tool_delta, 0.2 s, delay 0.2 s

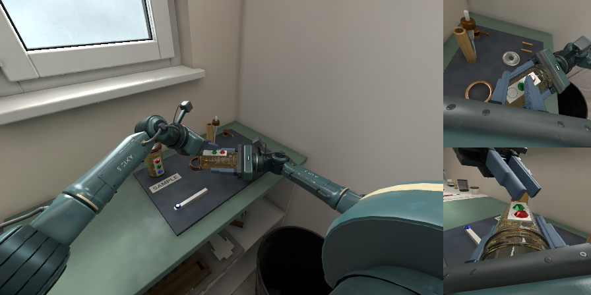R -20 412 492, -100 2 8, 7 -29 95, 65. L -36 352 501, 61 58 54, 66 0 -75, 26. Base. Head -31 36. Camera 501, 0 59 81, 100 0 0

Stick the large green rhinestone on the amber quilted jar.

R500500500500500500493 L495496503500500500500 B500500500
